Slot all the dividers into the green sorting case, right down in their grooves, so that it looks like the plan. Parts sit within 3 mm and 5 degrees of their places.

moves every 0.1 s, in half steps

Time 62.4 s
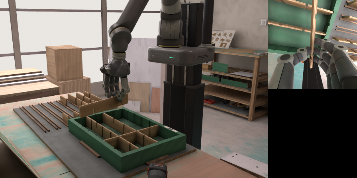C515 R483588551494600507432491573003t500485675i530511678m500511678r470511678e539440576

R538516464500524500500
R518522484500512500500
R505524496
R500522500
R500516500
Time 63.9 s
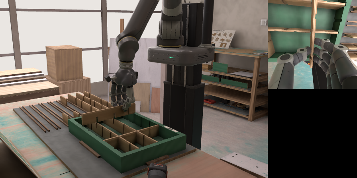C515 R488597547493600506441491581003t500485675i530511678m500511678r470511678e541446569

R501510502
R500510500
R500510500
R500510500
R501508502
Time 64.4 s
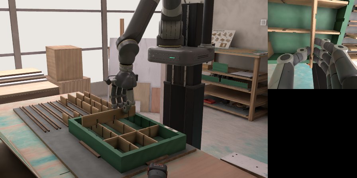C515 R488600547493600506441491581003t500485675i530511678m500511677r470511678e540447568

R501504502
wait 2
R500502500
R500506500
R502510499
R502510499
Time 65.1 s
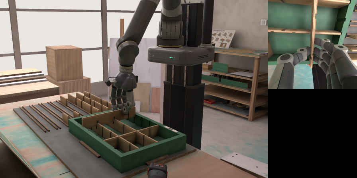C515 R489601546493600506441491581003t500485675i530511678m500511677r470511678e539449567

R502510499
R502510499
R500510500500498500500
R501510502
R502508499500500500500
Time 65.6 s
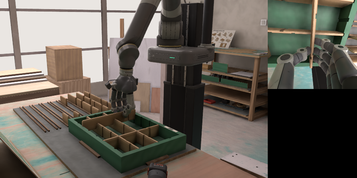C515 R489604546493600506441491580003t500485675i530512678m500511677r470511678e538450565

R502508499t500525488i500484493r500485493
R500510500
R500512500
R500512500
R500510500
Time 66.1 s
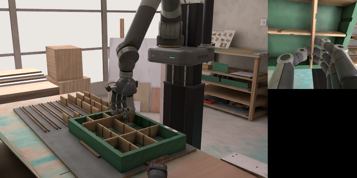C515 R488607546493600507441490580003t500485675i530511678m500511677r470511678e537452564

R500510500
R500510500
R500510500
R500510500
R500508500t500516493i500490496m500491496r500490496
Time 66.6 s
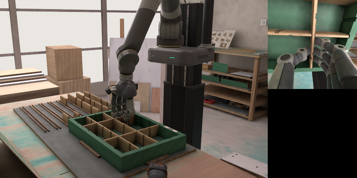C515 R488610547493600507441490580003t500485675i530511678m500511677r470511678e536454562

R500504500t500504498i500497499m500498499r500498499
Rt500499500i500501500m500501500r500501500
Rt500498500i500502500m500502500r500502500
Rt500497500i500503500m500503500r500503500
hold
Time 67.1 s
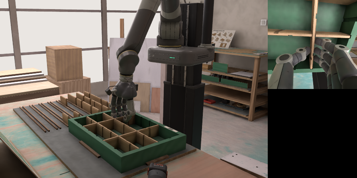C515 R489611546493600506441490580009t500482675i530515678m500514678r470514678e535455562

hold
Ri500502500m500502500r500502500
Rr500502500
Rr500502500
Ri500501500
Rm500501500
hold
R500496500t500497500i500502500m500503500r500503500
R500488500
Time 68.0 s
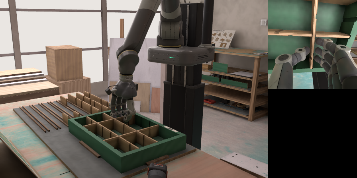C515 R488610546493600506441491580015t500480675i530518678m500518678r470518678e536454562

R500476500i500502500r500502500
R498460501
R501452502
R501452502
R500462500
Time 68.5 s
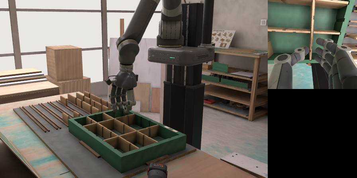C515 R489599547493600506441491580018t500478675i530519678m500520678r470519678e540447568

R499482498
R500496500
hold
R500500500
Rt500499501i500502501m500501501r500502501
Rt500486506i500517504m500514505r500517504
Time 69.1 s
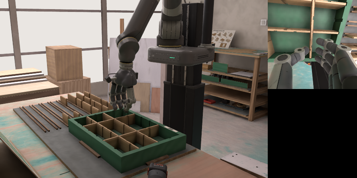C515 R488597547493600506441491580018t500478675i530519678m500520678r470519678e541446569

Rt500464508i500547505m500538507r500547505
Rt500444503i500577494m500553502r500577494
Rt500440495i500585476m500554496r500585476
Rt500459493m500538493r500560475
Ri500530482
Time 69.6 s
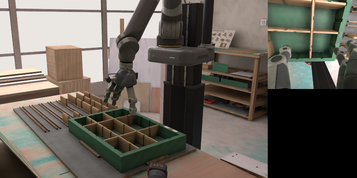C515 R488597547493600506441490580144t500416679i530613666m500583681r470613666e541446569

Rt500491496i500511491r500511491
Ri500505496
Rt500503499m500495500r500502498
R497496502t500511500m500488500
R491492502500496500500t500511500m500489500
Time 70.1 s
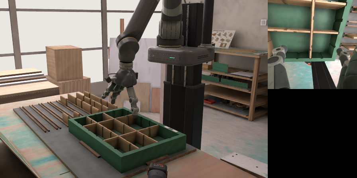C515 R488597547493600506441490580147t500413676i530624658m500584679r470621661e541446569

R484494505500490500500t500510499m500490499
R475496507500484500500t500507499m500490499
R468498507502480499500t500507500m500489500
R464500509502478499500t500506500m500488500
R463500511500476500500t500507500m500488500
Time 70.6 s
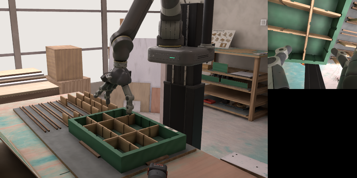C515 R481596548492600506429490570117t500426676i530624657m500567678r470621660e535446570

R464500509500476500500t500507500m500488500
R463498511500478500500t500508499m500488500
R464500509500478500500t500508499m500488500
R464500509500478500500t500509500m500488500
R464500509500478500500t500509500m500488500
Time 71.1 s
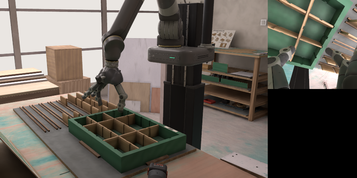C515 R471596551491600504415490552089t500437676i530624657m500549678r470622660e526445573

R463498511500478500500t500510500m500488500
R463498511500478500500t500510500m500488500
R464500509498476501500t500510500m500488500
R464500509498476501500t500511500m500488500
R464500509500478500500t500512500m500488500
